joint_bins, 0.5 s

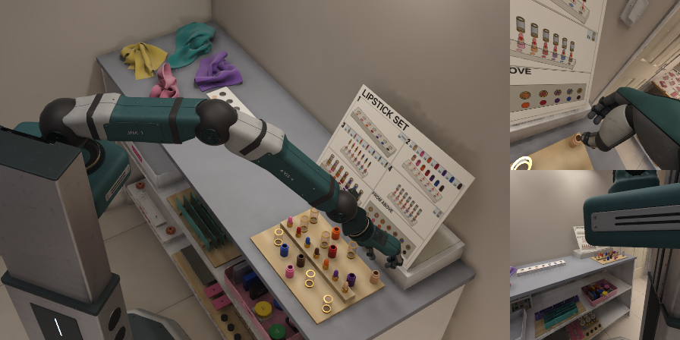R joints 79 74 58 10 16, 231 -727 107, 17 0 -99, -3 -100 0, 26, tips 15 27 124, 24 68 125, 7 67 125. Torso joints 801. Base. Camera -798 -753 1401, 66 24 -71, 35 -94 1

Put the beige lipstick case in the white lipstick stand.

128 127 128 128 128 70 128 128 128 128 128 128 128 128 128 116 128 128 128
